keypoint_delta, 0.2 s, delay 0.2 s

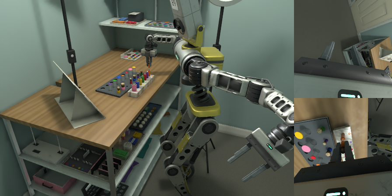R 14 673 1719, 0 100 0, 92 0 -39, 11. L 265 517 501, -71 70 -9, -50 -41 76, 50. Base. Camera 1606, 0 49 87, 100 0 0

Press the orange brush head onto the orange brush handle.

R500516500510500495489500504 L500500500 B500500500
